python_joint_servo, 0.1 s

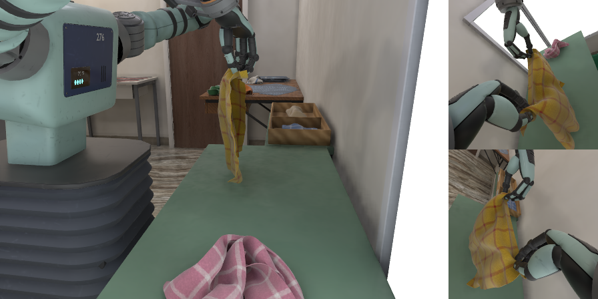R joints 97 58 -61 125 105 -80 63, 415 -26 252, 0 -1 -100, 61 79 0, 0, tips 13 36 102, 18 47 104, 3 47 103. L joints 87 86 -54 136 115 -71 47, 390 146 254, 0 0 -100, -65 76 0, 0, tips 13 -36 102, 17 -48 105, 3 -48 104. Torso joints 223. Base. Camera 489 -668 297, -15 95 -29, 99 15 -1
right.servo_j([1.690, 1.017, -1.070, 2.174, 1.838, -1.389, 1.094])
right.gripper.move(0.000)
right.move_thumb(0.013, 0.036, 0.102)
right.move_index(0.018, 0.047, 0.104)
right.move_middle(0.003, 0.047, 0.103)
left.servo_j([1.522, 1.493, -0.948, 2.370, 2.005, -1.240, 0.816])
left.gripper.move(0.000)
left.move_thumb(0.013, -0.036, 0.102)
left.move_index(0.017, -0.048, 0.105)
left.move_middle(0.003, -0.048, 0.104)
torso.move(0.223)
base.move(0.000, 0.000, 0.000)

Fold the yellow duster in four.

right.servo_j([1.768, 1.033, -1.079, 2.211, 1.876, -1.428, 1.222])
right.move_thumb(0.014, 0.043, 0.099)
right.move_index(0.017, 0.041, 0.102)
right.move_middle(0.003, 0.046, 0.103)
left.servo_j([1.544, 1.510, -0.917, 2.335, 2.118, -1.261, 0.716])
left.move_thumb(0.014, -0.043, 0.099)
left.move_index(0.017, -0.039, 0.101)
left.move_middle(0.003, -0.047, 0.103)
